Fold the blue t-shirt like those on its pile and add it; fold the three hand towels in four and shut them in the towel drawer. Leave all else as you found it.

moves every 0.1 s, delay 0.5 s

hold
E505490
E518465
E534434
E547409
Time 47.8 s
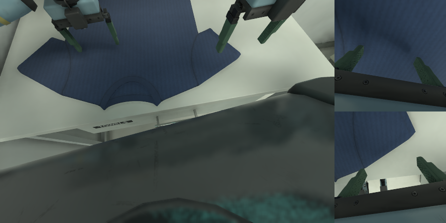C570 R550559320500600499596500528110e625517301 L447576337500600499596501528110e403532274 E485570

E550403
E543418
E527449
hold
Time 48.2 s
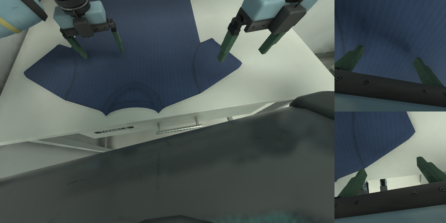C562 R555560315500600499598500522110e628518291 L453578338500600499598501522110e406533279 E488563

hold
hold
hold
hold
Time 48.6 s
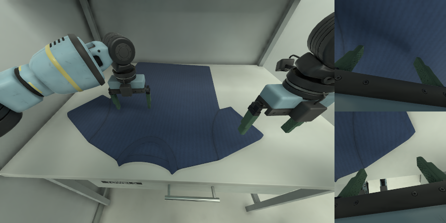C543 R568566299500600499600500504110e636524262 L472583340499600499600501503110e415539291 E498543

hold
E502500
E519498
E549495
E583491
E612488
E628486
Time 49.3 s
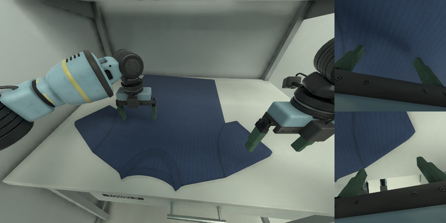C540 R570567296500600499600500501110e637525258 L476584341499600499600501501110e417540293 E500540

E629485
E615487
E587490
E551494
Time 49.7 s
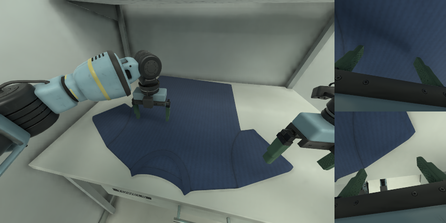C538 R584567279500600499598500478110e639525226 L502585344499600499597501478110e433540311 E513539

hold
hold
hold
hold
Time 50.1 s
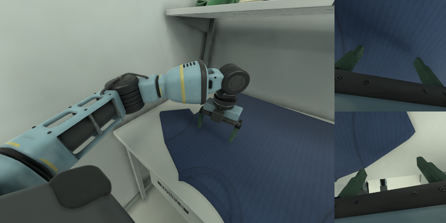C535 R598569231499600499572500431110e618527157 L561586329499600500572501430110e485542336 E544535

hold
hold
E498500
E486500
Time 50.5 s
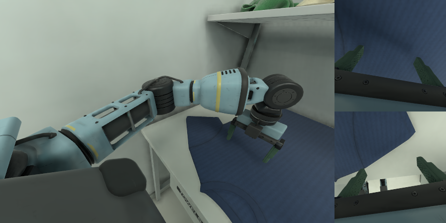C534 R597569219499600500563500422110e608527143 L573586321499600500563501422110e499542337 E552534

E463500
E434500
E405500
E380500
E360500
E345500
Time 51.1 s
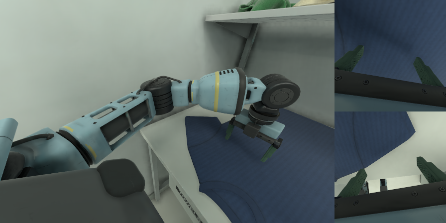C534 R597569224499600499567500426110e613527149 L567586324499600500567501426110e493542337 E548534

E337500
E336500
E342500
E355500
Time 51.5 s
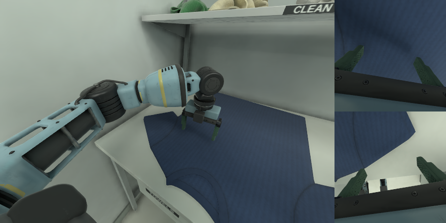C534 R592569261500600499591500458110e636527197 L526586341499600500590501457110e452542323 E526534

E375500
E400500
E429500
hold
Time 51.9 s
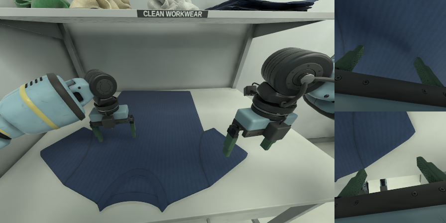C534 R544569314500600499593500535110e619527300 L439586323500600499594501535110e401542257 E480534

hold
hold
hold
hold
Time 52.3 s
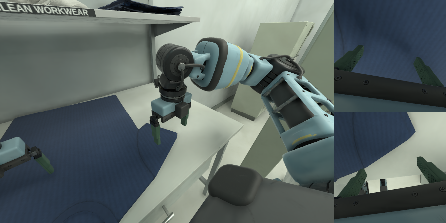C534 R503569322501600500569500573110e577527343 L405586285500600499569501572110e399542209 E454534

hold
hold
E496498
E478487
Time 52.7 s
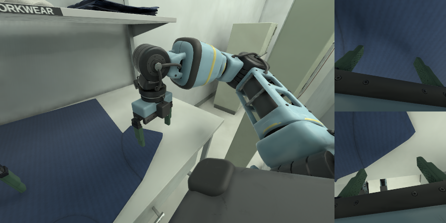C534 R494569322501600500561500579110e566527350 L401586275500600499562501579110e401542199 E449534

E449469
E421452
E407443
E414447
E441463
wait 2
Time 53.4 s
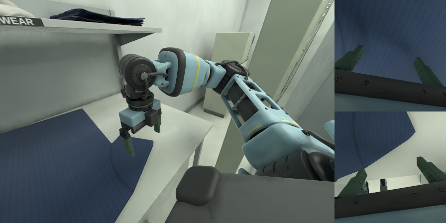C528 R478571318501600500547500588110e544529358 L394588255500600499547501588110e408544181 E438528

hold
hold
hold
hold
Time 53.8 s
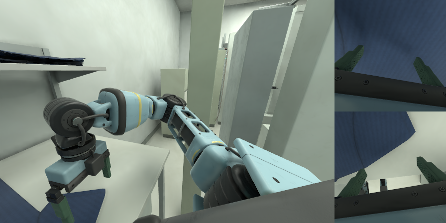C517 R453575305501600500519500598110e504533363 L391592221501600499519501598110e426548154 E421518

hold
E511498
E533493
E564487
E595480
E622474
E641469
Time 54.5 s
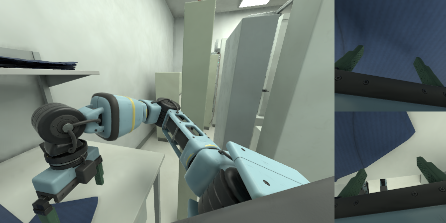C517 R452575305501600500518500598110e503533363 L391593220501600499518501598110e427548153 E421517

E652467
E652467
E642469
E624473
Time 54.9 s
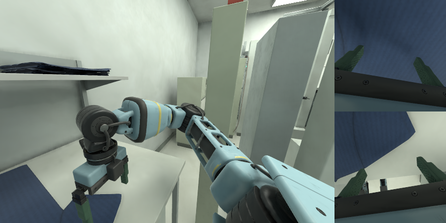C513 R477577316501600500545500589110e542535357 L394594253500600499546501589110e409550178 E437514

E597479
E565486
hold
hold
